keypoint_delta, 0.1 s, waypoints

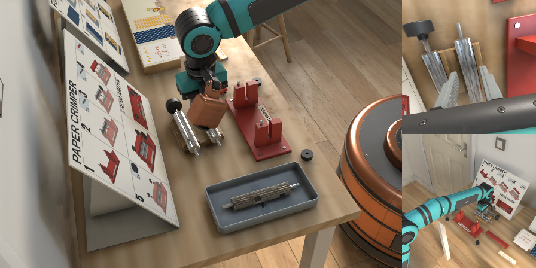R -44 711 762, 0 100 0, 94 0 35, 36. Camera 765, -5 72 69, 100 7 0

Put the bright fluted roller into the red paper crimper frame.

R501520499498500499499501498
